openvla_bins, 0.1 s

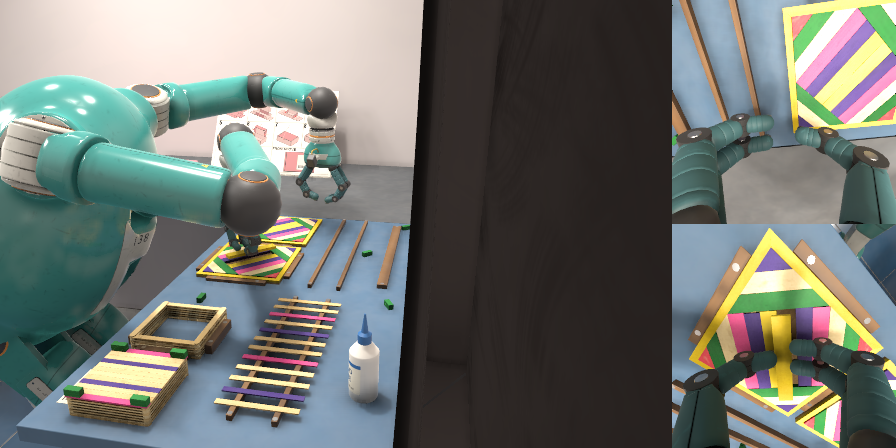R -189 60 1134, 2 94 33, -53 -27 80, 12, tips 0 -16 129, 12 13 130, -12 13 131. L -32 -55 1314, 0 94 34, -93 -12 33, 20, tips 0 20 130, 12 -18 131, -12 -18 131. Base. Camera 1272, 0 -94 -34

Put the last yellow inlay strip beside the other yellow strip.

127 129 129 128 127 128 0 128 128 128 128 128 128 128 128 128 128 128 128 128 128 128 42 128 128 128 128 128 128 128 128 128 128 128 128
